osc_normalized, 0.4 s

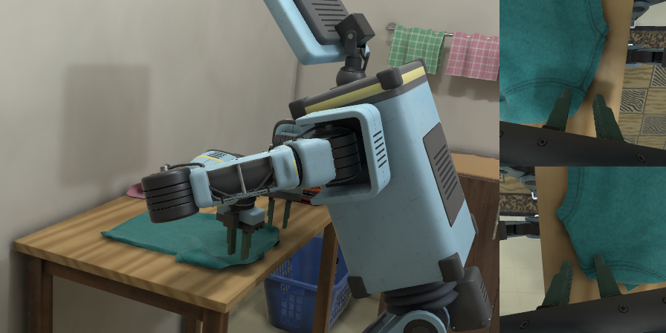R 298 -117 843, 0 8 -100, 97 24 2, 30. L 300 136 842, 1 -7 -100, -97 24 -2, 30. Base. Camera -290 1522 1461, 37 -89 -26, -91 -40 8

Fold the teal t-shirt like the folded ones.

[0.027, -0.108, 0.205, 0.017, -0.010, -0.055, 0.45, 0.022, 0.105, 0.209, -0.020, 0.004, 0.029, 0.45, 0.000, 0.000, 0.000]
